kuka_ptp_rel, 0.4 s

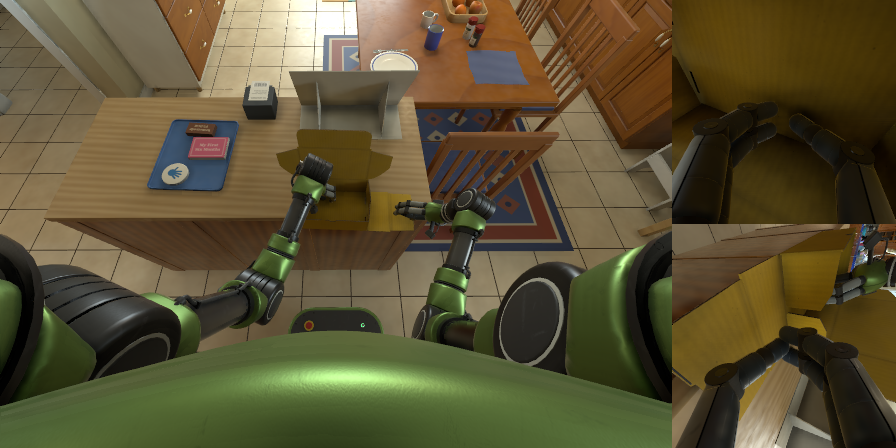R joints 24 -3 101 25 -95 -95, 478 -215 870, 31 85 -43, 4 44 90, 0, tips 0 -4 144, 12 4 147, -12 4 147. L joints -22 11 92 -21 -98 -67, 546 31 844, 21 -38 -90, 5 92 -38, 11, tips 0 14 145, 12 -14 147, -12 -14 146. Torso joints 653. Base. Head 0 66. Camera 88 -4 1636, 41 0 -91, 0 -100 0

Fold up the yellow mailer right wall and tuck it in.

R: PTP_REL {A1 16.56, A2 -0.69, A3 -8.90, A4 10.68, A5 -1.62, A6 -10.36}
L: PTP_REL {A1 0.03, A2 -0.03, A3 0.05, A4 0.01, A5 0.00, A6 -0.03}
L: GRIP(44.6)
